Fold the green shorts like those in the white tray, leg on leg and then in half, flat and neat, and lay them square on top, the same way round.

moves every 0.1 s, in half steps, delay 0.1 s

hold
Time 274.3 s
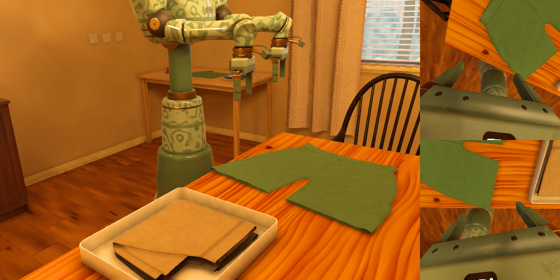C519 R526567555500600500460500408110e456507577 L570566631500600501460501408110e513503675

Le506500506
Le515500519
Le520500523
hold
hold
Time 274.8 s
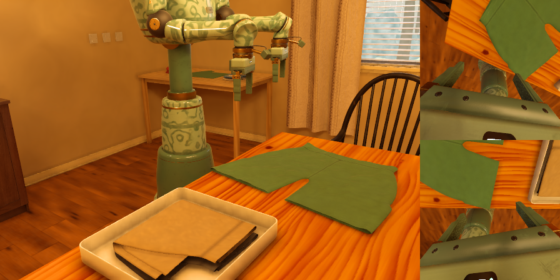C519 R526567555500600500460500408110e457507577 L570566631501600501461501408110e516503678

hold
hold
B495503495
B488507488
L496498504 B481511480
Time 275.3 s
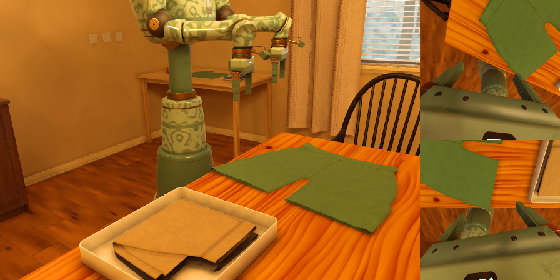C519 R525567555500600500459500409110e456507578 L569566630500600501460501409110e516503679

B475515473
B469519467
B464521462
B462523460
B460525457
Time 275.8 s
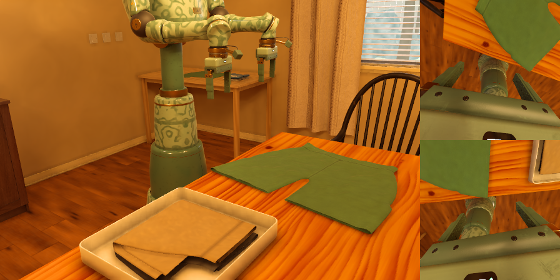C519 R503567565500600500448500414110e439507593 L556566634500600501449501414110e510503688

B460525457
R500498502 B460524458
B463522461
B467520465
B473516472
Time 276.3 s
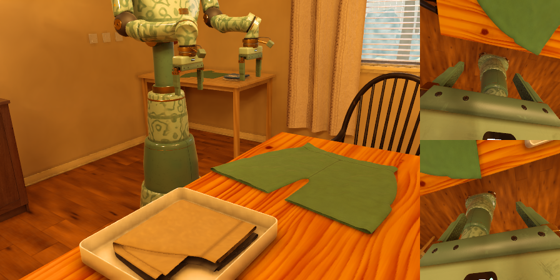C519 R477567582501600500435500424110e418507620 L540566642501600500436501423110e503503702

B479513478
B486509485
B493504493
hold
hold
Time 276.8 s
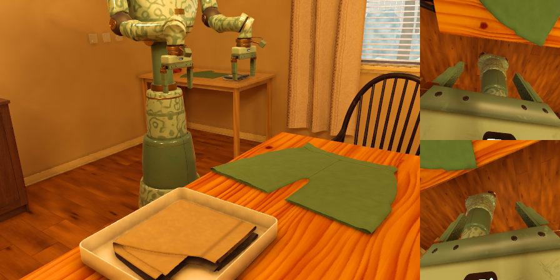C519 R468566590501600500431500428110e410507634 L535566646501600500431501427110e501503709

hold
hold
hold
hold
R500498500e502506502 L500498500e498506500
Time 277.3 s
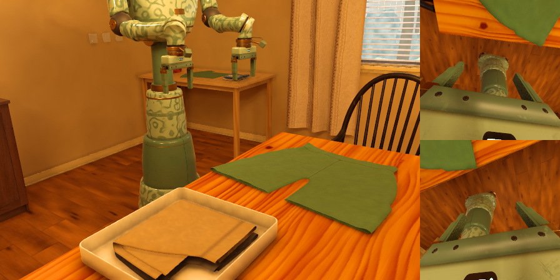C519 R468567590500600500431500428110e410507634 L535566645501600500431501427110e501503709

Re504516506 Le496516500
Re505526508 Le492526497
Re507532509 Le490532497
Re509534511 Le490536495
Re511534511 Le490536493
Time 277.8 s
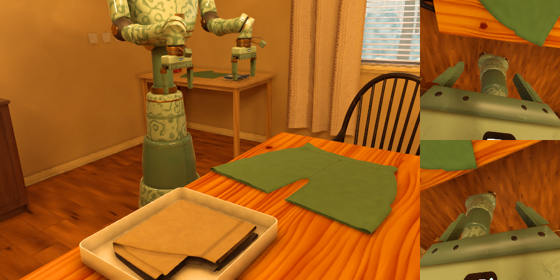C519 R468567589501600500431500428110e411512635 L535566645501600500431501427110e500509709

Re511532511 Le491534491
Re511528509 Le491528491
R500500500e510520507 L500500500e492520493
R500502500e508512505 Le496514496
R500500500
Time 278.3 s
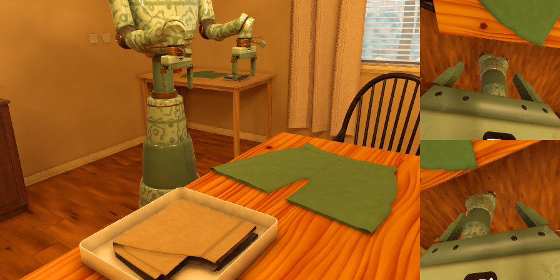C519 R468567589501600500431500428110e414520638 L535566645500600500431500427110e497517707

hold
hold
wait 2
R500504500 L500504500
R500512500e500512500 L500512500e500512500
R500520500e500524500 L500520502e498524500
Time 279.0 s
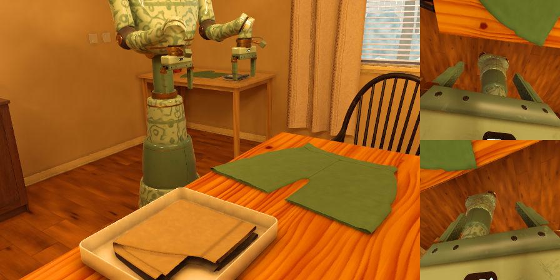C519 R468567589500600500431500428110e415520638 L535567645500600500431501427110e497517707

R500530502e500534502 L500530502e498534500
R500540502e500538500 L500540500e500538500
R500548500e496542498 L500548500e502542502
R500548500e496542496 L500548500e504542502
R500546500e498542498 L500546500e502542502
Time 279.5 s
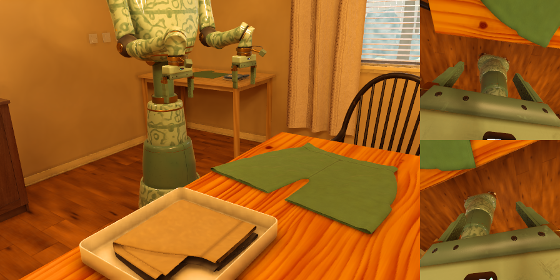C519 R468577589500600500431500428110e414530638 L535576645501600500431501427110e497527707

R498542500e500540500 L500542500e500540500
R498540500e500540500 L500540502e500540500
R500536502e500540500 L498536500e500540500
R500538502e500540500 L500538500e500540500
R500538500e502540500 L500538500e500540500
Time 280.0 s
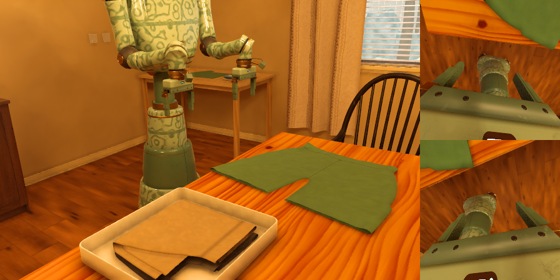C519 R468589589500600500431500428110e414541638 L535588645500600500431501427110e498538707

R500540500e502540500 L500540500e500540500
R500538500e502540500 L500538502e498540500
R500540500e500540500 L500540502e500540500
R500536500e500540500 L498538500e500540500
R500538500e500540500 L500538500e500542498
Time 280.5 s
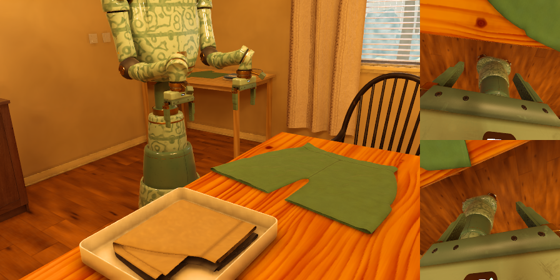C519 R468600589500600500431500428110e414552638 L535600645500600500431501427110e498549707

R500538502e502540500 L500538500e498542498
R498540502e500540500 L500540500e500542500
R498540500e502540500 L498538500e500542500
R500540500e502540500 L500538500e500542500
R500538500e502542500 L500540500e500542500
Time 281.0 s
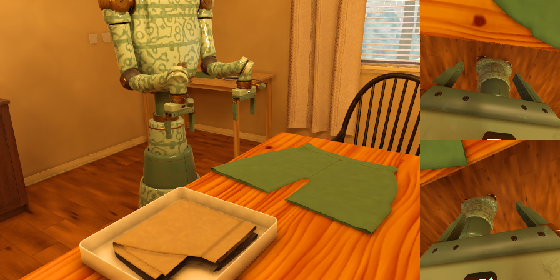C519 R468612589500600500431500428110e414566638 L535612645501600500431501427110e498563707

R500538500e502542500 L500538500e498542500
R500536502e502542502 L500534502e496542498
R500526500e506540504 L500526502e494540496
R500514500e506526502 L498516500e496526496
hold
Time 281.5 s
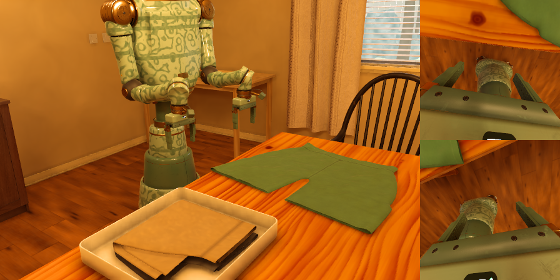C519 R468621589501600500431500428110e415575638 L535620645500600500431501427110e497573707

hold
hold
hold
R500502500
R500502500500500500496 L504500500500500500496
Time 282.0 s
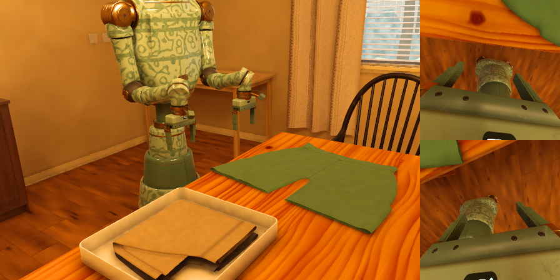C519 R468621589501600500431500428110e415576638 L535621645500600500431501427110e497574706

R508496499496500496500 L516498495496500496500
R520492495492500493495 L531494488492500493495
R528490494491502491500 L543490485491502491500
R531490492489502489494 L551488483489502489494
R535488492487500487500 L555488482487502487500
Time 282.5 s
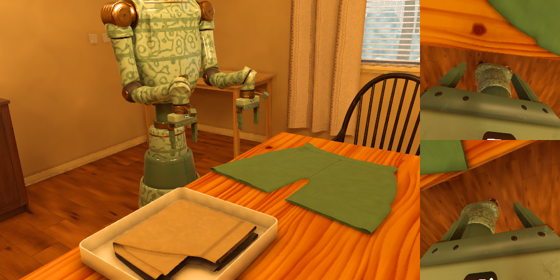C519 R473620588506600494430500428095e414576637 L543620642506600495431500428095e503573707

R537486490487502487493 L559486482487502487493
R541484489487502485500 L565486480485502485500
R543484489485502485493 L568486477483502485493
R543484489485502485500 L570484477483502485500
R543482491485502485493 L572482477485502485493
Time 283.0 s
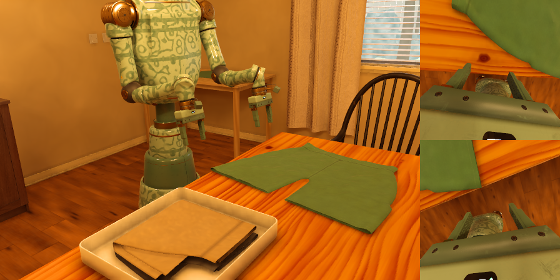C519 R483616586517597482429499429081e414576635 L559616637517597482429500429081e512571709

R543482491483502483500 L572482477483502485500
R543482489483500483493 L572482477483502483493
R543482489485500485500 L572482477483502483500
R543482489485502485494 L570482477483502485494
R541482491485502485500 L566482478485502485500
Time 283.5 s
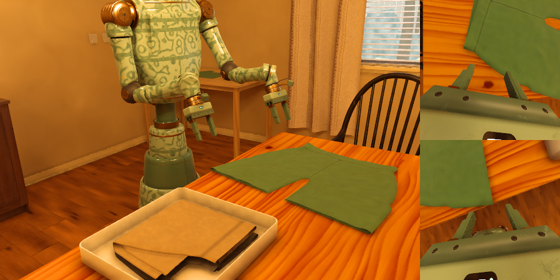C519 R496611582532589466428499431061e415576632 L581611630532588466428500431061e525566709

R537484492487502485495 L561484480487502487495
R535484492487502487500 L557484482487502487500
R531486492489500489496 L551486483487500487496
R526488494491500489500 L543488485489500489500
R522488496491500491500 L535490488491502491500
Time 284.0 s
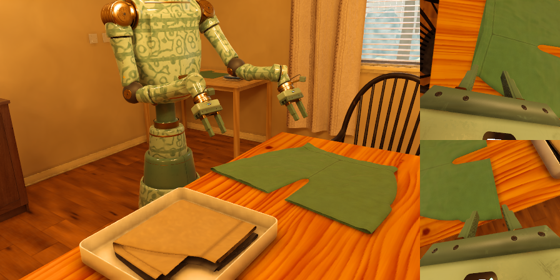C519 R506607580541579456427500432052e417575631 L597607625542579455427500432052e532561707

R512492499494500496500 L518494495
L506498500
R500500500
Re497500492
hold
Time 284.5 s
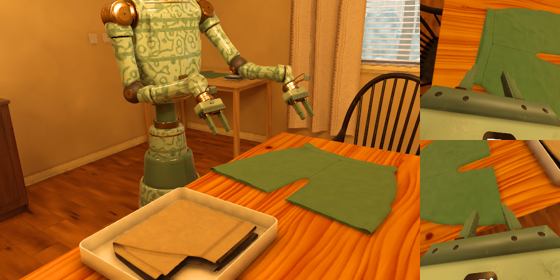C519 R509606579543577453427500432052e418575630 L601606623544576453426500432052e533561707

hold
L498500500
R498508500e500510500 L498508500e502508500
R498524500e500524500 L500524500e500526498
R500538500e500538500 L500538500e496542496
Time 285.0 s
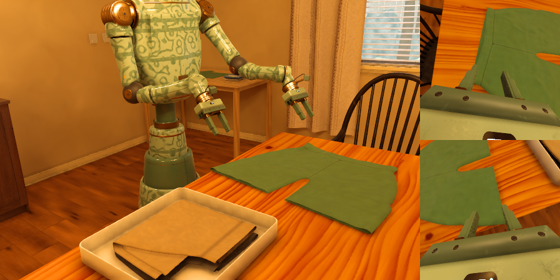C519 R508606579544577453427500432052e417576629 L601606623544577453426500432052e533561707

R500548500e500542500 L500548500e494548496
R500552502e498542500 L500552500e494548496
R500544502e498542498 L498544500e496546496
R500538500e500542498 L498538500e498546498
R500536500e500540500 L500538500e500546498
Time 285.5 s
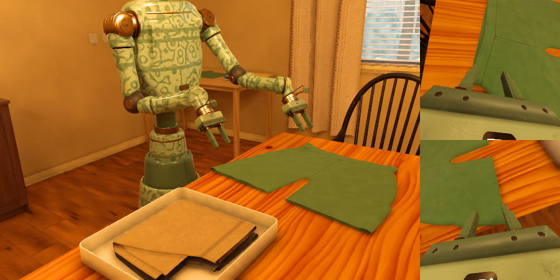C519 R508621579543577453427500432052e417589629 L601620623543577453426500432052e532576706

R498536500e502542500 L500536500e500546498
R498538500e500542500 L500536502e498548498
R500538500e502542500 L500538502e498546498
R500534500e502542500 L500534500e498546498
R500524500e504542500 L500522500e498548498
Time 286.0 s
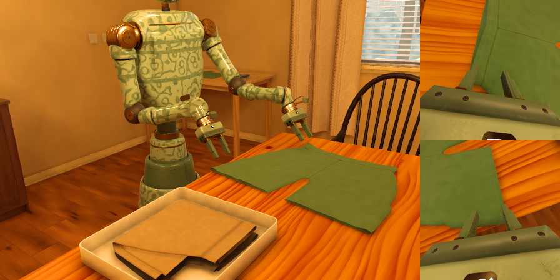C519 R508630579543577453427500432052e417598629 L601630623543577453426500432052e531587706

Le496528498
hold
hold
hold
R500500500
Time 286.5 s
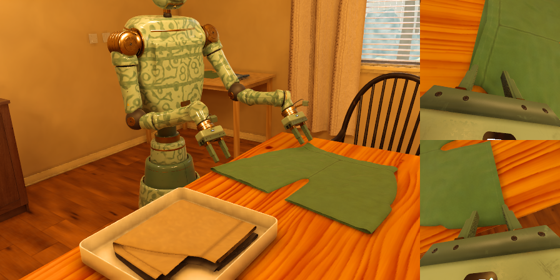C519 R508633579544577453427500432052e417604629 L601633623544576453426500432052e531593705

R500500500
R500502500 L500504500
R498508500 L500508502
R498512500 L500510502
R498514500 L502512502
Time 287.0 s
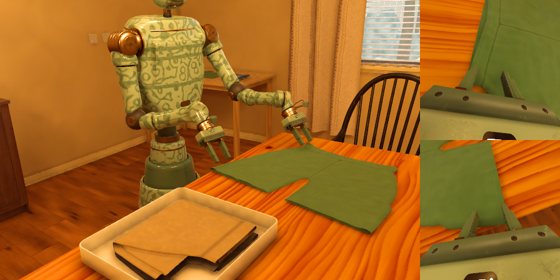C519 R508634579543577453427500432052e417604629 L601634623544577453426500432052e531593705

R498514500 L502514502
R498514498500502498500 L500516502500498500500
R498516498 L500516502
R498516500500500500500 L500516500
R498514500 L500514500
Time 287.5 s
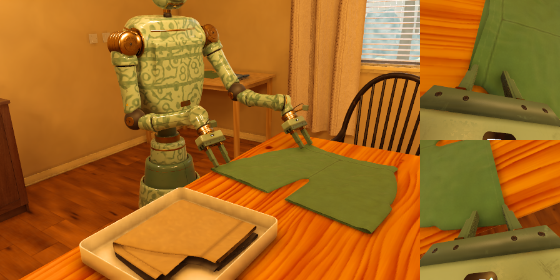C519 R508639579544576453426500432052e416604628 L602639624544577453427500432052e531593705

R498514500 L498514500
R500512502 L498512500
R500510502 L500510500
hold
hold
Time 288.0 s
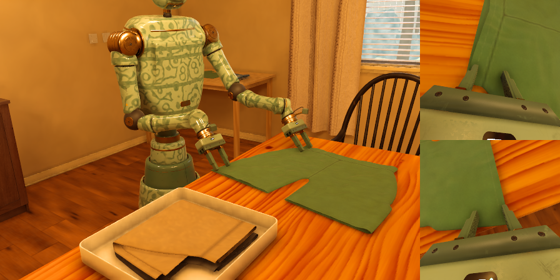C519 R508641579544576452426500432052e415604628 L602642624544576453427500432052e531593705

hold
R502506502502500500493 L496506500500500502493
R504506504502500500490 L494506498500500502490
R506506506 L494506496500500502494
R506506506500500500490 L494506494500500502490
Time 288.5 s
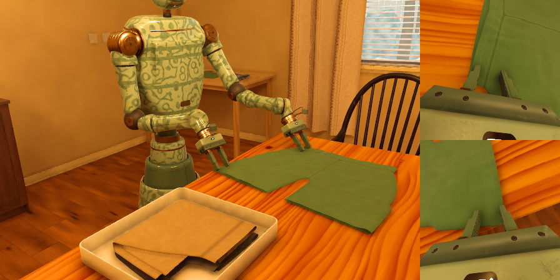C519 R508641579544576452426500432042e416604628 L601642623544576453427500432040e530593705

R506506506500500500490 L494506494
R506506506502500502495 L494506496502500500495
R506506506 L492506495
R506506506502498500494 L492506495500500502493
R506506506 L492506495
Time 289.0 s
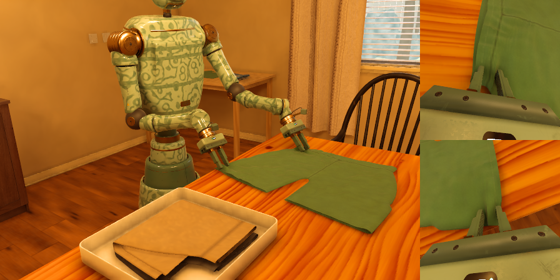C519 R510641581544576452426500432022e417604629 L600642622545576453427501432022e529593703

R506506506502500502494 L494506498500500502494
R508506507 L494506496
R506506506500500500493 L494506496502500502493
R506506506 L492506495
R506506506502500500494 L492506495500500502495
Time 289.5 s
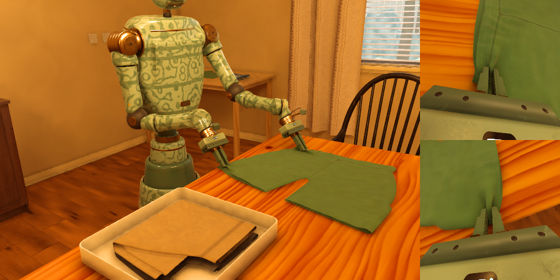C519 R511641582544576452426500433011e418604630 L598642621544576453427500432009e529593703

R506506506502500500494
R504506504502500502495 L496506498
R502506502502498502495
hold
R502506502502500500500
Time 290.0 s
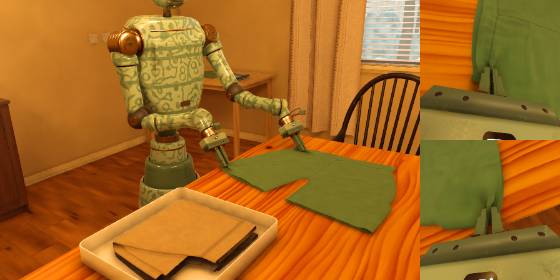C519 R512641583544576452426500432009e419604630 L598642620544576453427500432004e528593702

hold
hold
R498496504502500502500 L496498504502500502500
R496486506504500502500 L493490508504500502500
R493478508504500504500 L491482509504500504500
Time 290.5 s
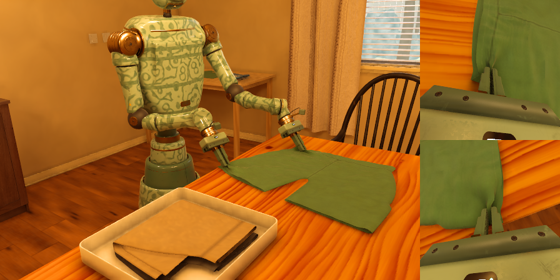C519 R512641583543577453426500432009e419604631 L597641620544577453427500432004e528594703

R489474513504500504500e502500506 L489478513506500504500
R485476517506500504500 L485482517506500504500
R481482519506500506500 L483486519506500504500
R478484523506500506500 L480488523506500506500
R476484524506500504500 L478488525506500506500
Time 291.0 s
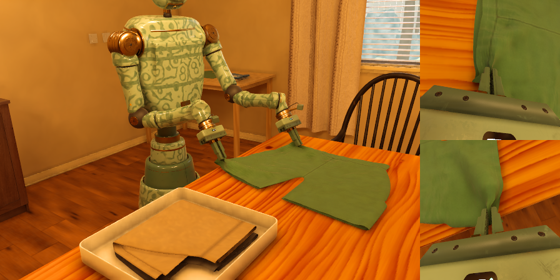C519 R508634588540581457426500432009e419604636 L593636625540581457427500432004e526596705

R474486526506500506500e489502515 L474490528508500507500
R472490530506500506500e487500515 L472492530508500505500
R472492530506500506500e485500521 L470494530506500504500
R472494530506500504500e483500515 L472496530504500504500
R474498528504500504500e481500513 L474498528504500504500
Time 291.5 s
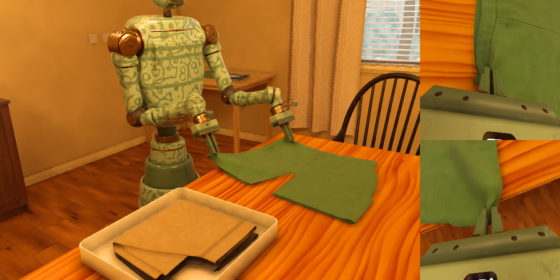C519 R501632595536585462426500432009e416604640 L586634632536585462427500432004e522598709

R478500523504500504500e487500515 L478498523504500504500
R487500513 L489500513
hold
L500498500
hold
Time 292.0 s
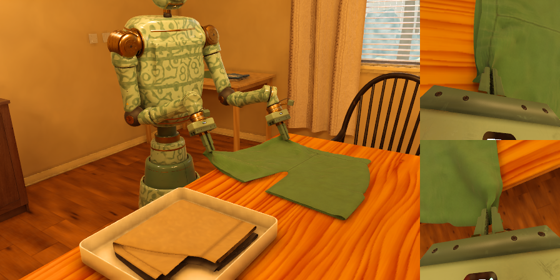C519 R497632599534587463426500432009e413604643 L582634636534586463427500432004e518600712

hold
hold
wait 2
Re488502463
R500498500e481502427
Re482500415
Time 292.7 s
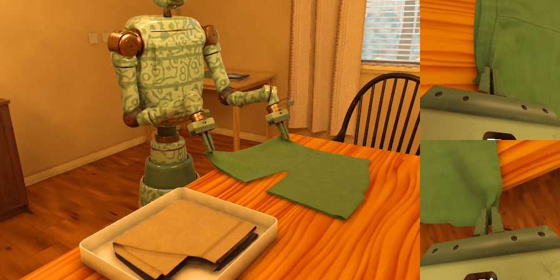C519 R497632599534586463426500433009e412604640 L582634636534586463427500432004e518600712

Re486494413
Re490488411
R498498504e493488433 L496500504502500500500
R489498509e492494473 L491500509
R485498517504500502500e490500503 L485498515502500502500
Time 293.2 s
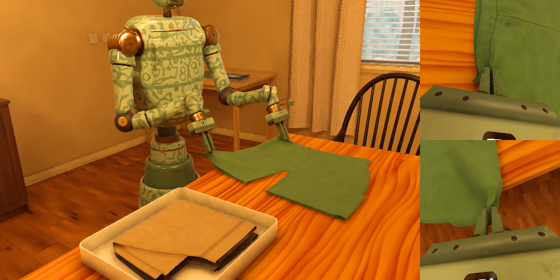C519 R497632599534587463426500432009e408602617 L582634637534587464427500432004e518600712

R480498523504500504500 L481498521504500504500
R478498525504500504500 L478500523506500504500
R474498526506500504500 L478500525506500504500
R474498528506500504500 L476498526506500504500
R472498530504500506500 L474498528506500506500
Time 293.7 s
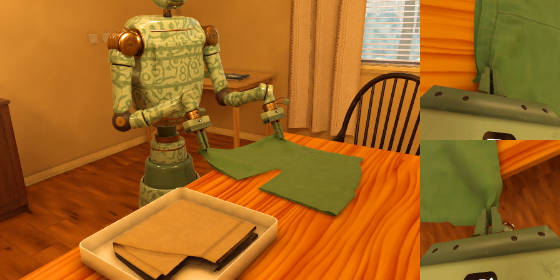C519 R490631607531590468426501432009e404603622 L576634643531590468427500432004e514602716

R470498532504500506500 L472500530506500506500
R470498532506500506500e483502521 L472500530506500504500
R472498532506500506500e483502521 L474498528506500504500
R472500532506500504500 L474498528506500506500
R472498530506500504500 L474500528506500506500
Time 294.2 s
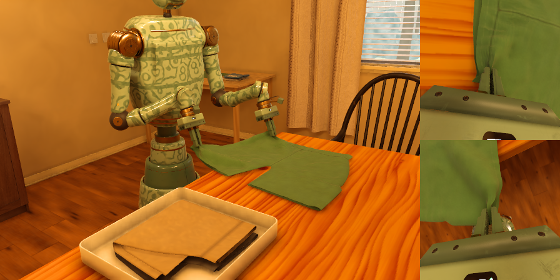C519 R482631616526592472426500432009e399603629 L568634651526593472427500432004e508603719

R472498530506500506500 L474500528506500504500
R474498528506500506500 L476500526506500504500
R476498524504500504500 L478498523504500504500
R478498523504500504500 L481498521504500504500
R481498519 L483500519504500502500
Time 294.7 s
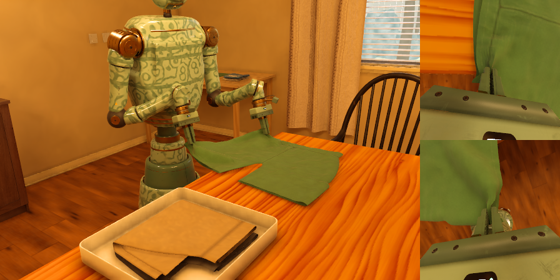C519 R476631622522594476426500432009e396603635 L562634658522594476427500432004e503604722

R487498513502500502500 L489500513504500502500
hold
L498498500
R500500500
hold
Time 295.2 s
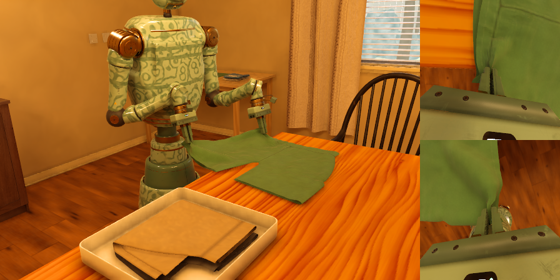C519 R474630625521595477426500432009e394603639 L560634660521595478427500432004e501604722

hold
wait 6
Re499500484
Re498500466
Re501500460
R502494498502498498500 L500496500
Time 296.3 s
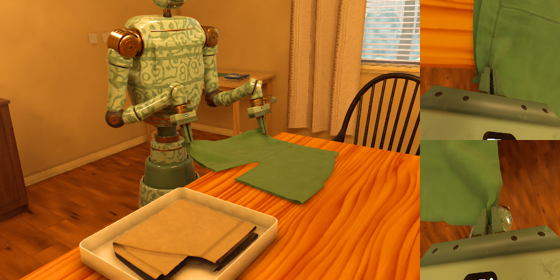C519 R474630625521595477426500432009e394603635 L560634660521595478427500432004e501604722

R504484494506498496500 L502492500
R507478490506498494500e506502494 L504488498
R509474491506498494500e509502493 L504488496502500502500
R511474489508498495500 L504486494
R513472487508496495500 L504486494
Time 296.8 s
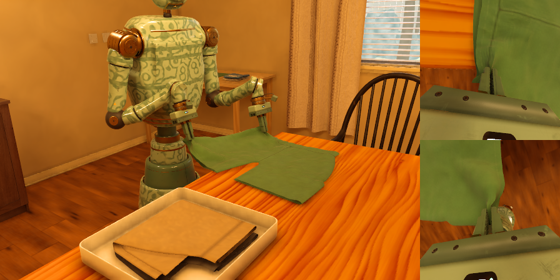C519 R476625622526595483428508431009e396603631 L561631659520596478427500432004e502604719

R513470487509496493500 L506484494502500500500
R513466487509496493500 L506482494
R513466485509496493500 L507482492502500502500
R515466483511496493500 L509480493
R517464481511498493500 L509480493502500502500e513496479
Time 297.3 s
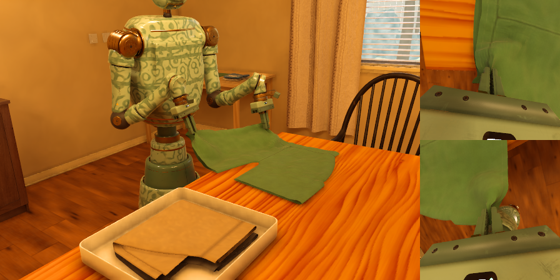C519 R479617618532594492431518430009e400604632 L563627657519596480427500432004e503603714

R519464481508498495500 L509480491e514496477
R519462479506498494500e547502491 L511478489502500500500
R520462477506498494500e537498460 L513478487504500500500
R520462475508498495500e529492434 L513476485
R522462475510496495500e520486411 L513476485502500502500
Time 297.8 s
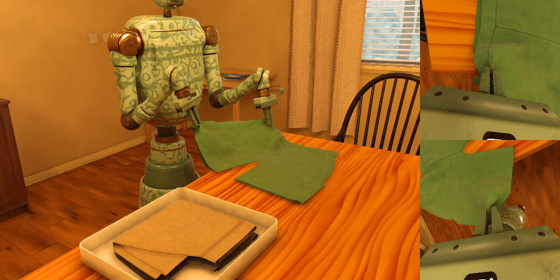C519 R485606613538593500434527430009e412604630 L566621654518597482427500432004e506602707

R524462476508496495500e515478399 L513478487
R524460474506498496500e513470395 L515478485502500502500
R526462474506500498500e517462399 L515476483
R528464472506498500500e520456409 L515478483504500502500
R526464470504498502500e522452419 L517480483
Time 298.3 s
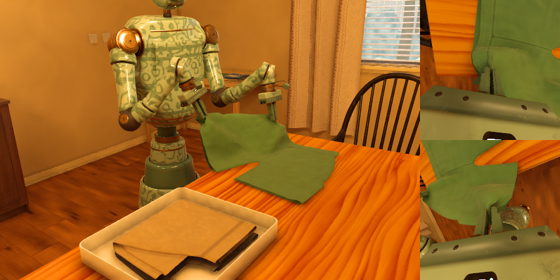C519 R492595604540592508436533431009e418595598 L570615649515597484427500432004e510597694

R528464470504500502500e523452429 L517480481502500502500
R530466470e524452440 L517480483502500502500
R530468468502500502500e521454449 L517480481504500502500
R530470468504500502500e521452451 L517482481
R530470468504500502500e521452457 L519482481504500502500
